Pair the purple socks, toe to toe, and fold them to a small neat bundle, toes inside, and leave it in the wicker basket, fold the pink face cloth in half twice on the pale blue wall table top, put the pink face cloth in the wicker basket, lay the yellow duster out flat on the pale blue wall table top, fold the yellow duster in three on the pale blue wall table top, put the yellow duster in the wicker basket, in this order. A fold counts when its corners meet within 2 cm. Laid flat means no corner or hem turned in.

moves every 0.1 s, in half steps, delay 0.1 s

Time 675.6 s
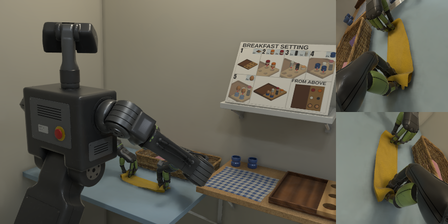C515 R499684603498600503439497580006t514533625i521553626m504554625r487553622l472554610e529623512 L455684635503600500405503531007t515467625i521446627m504444626r488451621l472445609e363612625

R497506497t501502499m500495500 L499508499m500506499l500505500
Rt501504498i500497499m500499499r500497499 L497508497t501488497i499507498m500503499
Rt502519495i499493498m500497498 L496508499t503474490i498514494m501507496
R501506496t504532488i498487494m500494496 Lt505462482i497520490m501510494
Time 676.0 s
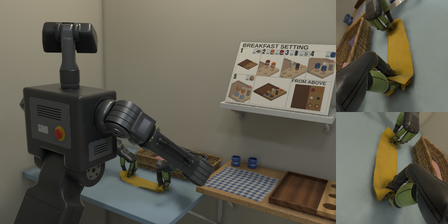C515 R499685603498600503439497579002t515534625i522549625m504552625r487548622l472549610e529623513 L455684635503600500405503531001t514464626i521449626m504447626r488453622l472451609e363612625

Rt505539481i497481490m501491495 Lt506460480i497523489m501511494
Rt505538481m501490495 L497506497
hold
Ri497480490 Li496522489m501511495
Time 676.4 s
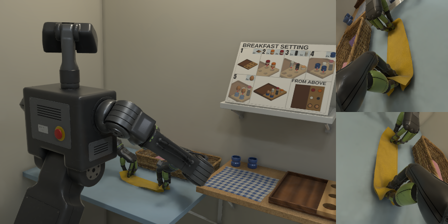C515 R499685603498600502439497580000t515537625i522550626m505552625r487547621l472549610e529623512 L455684635503600500405502531000t514463625i522450626m504448625r488453622l472451609e363612625

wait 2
R501480501500500497500i497479490 L500482500
R505454507 L504456504501502501500
R508432512501500496500 L510434509504502501500
R509424514501500493500 L512426511504500501500
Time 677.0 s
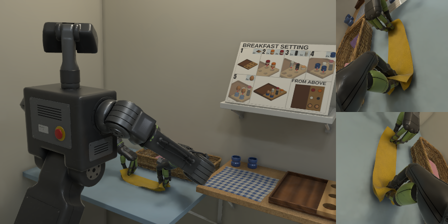C515 R499680604499600502439498580000t515538624i522551626m504552625r487547621l472549610e530621513 L456680636502600501405502532000t514463625i522450626m504449626r488453622l472451609e363610626

R514424521504500493500 L518426516506498500500
R520428532507498493500 L524430524508498497500
R530434544508498491500 L533436538511498494500
R541442556512498490500 L541442551514498491500e530476514
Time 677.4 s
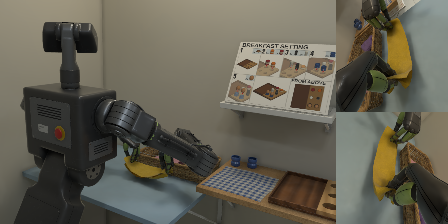C515 R503664610505600505439499579000t515538624i522551626m504552625r487547621l472549610e533615517 L460664640503600506405501531000t514463625i522450626m504449626r488453622l472451609e364604629

R548450563515496489500 L545450557515496489500
R548456566518496489500 L548456560518496489500
R551466568519498488500 L548468566519496488500
R553480570521500489500 L548480569518496486500
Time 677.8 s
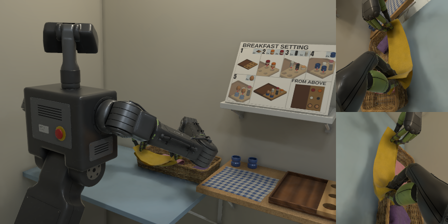C515 R514653624512598516437496577000t515538624i522551626m504552625r487547621l472549610e533610525 L470653653510598517404505529000t514463625i522450626m504449626r488453622l472451609e371600631

R553496573521500489500 L549496571518496486500
R551508571519502491500 L549510571518496486500
R544514562518502492500 L541516562516498488500
R533514547515502492500 L532514548514498491500
